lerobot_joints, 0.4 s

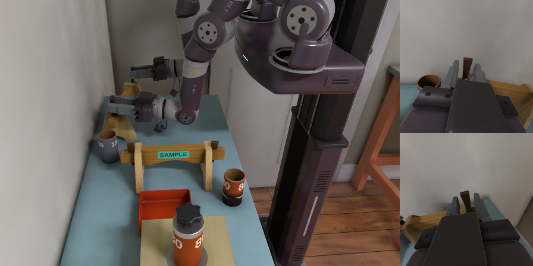R joints 2 42 85 64 9 -90 7, 472 -235 151, 97 -18 -19, -20 -97 -10, 36. L joints -32 60 80 32 20 -84 0, 521 -10 148, 98 -21 2, -21 -98 4, 36. Torso joints 887. Base. Camera 381 890 644, -11 -82 -56, -99 11 4
{"right_j1.pos": 1.7, "right_j2.pos": 41.7, "right_j3.pos": 85.1, "right_j4.pos": 64.3, "right_j5.pos": 8.6, "right_j6.pos": -90.4, "right_j7.pos": 7.5, "right_grip.pos": 39, "left_j1.pos": -32.2, "left_j2.pos": 59.6, "left_j3.pos": 80.4, "left_j4.pos": 31.9, "left_j5.pos": 20.4, "left_j6.pos": -83.9, "left_j7.pos": -0.4, "left_grip.pos": 38, "t1.pos": 887.0, "forward.pos": 0.0, "left.pos": 0.0, "turn_left.pos": 0.0}

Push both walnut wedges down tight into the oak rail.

{"right_j1.pos": 2.4, "right_j2.pos": 30.0, "right_j3.pos": 85.8, "right_j4.pos": 73.8, "right_j5.pos": 8.0, "right_j6.pos": -88.9, "right_j7.pos": 6.4, "right_grip.pos": 39, "left_j1.pos": -31.5, "left_j2.pos": 40.0, "left_j3.pos": 87.0, "left_j4.pos": 43.6, "left_j5.pos": 19.9, "left_j6.pos": -77.4, "left_j7.pos": -0.1, "left_grip.pos": 38, "t1.pos": 887.2, "forward.pos": 0.2, "left.pos": 0.0, "turn_left.pos": 0.0}
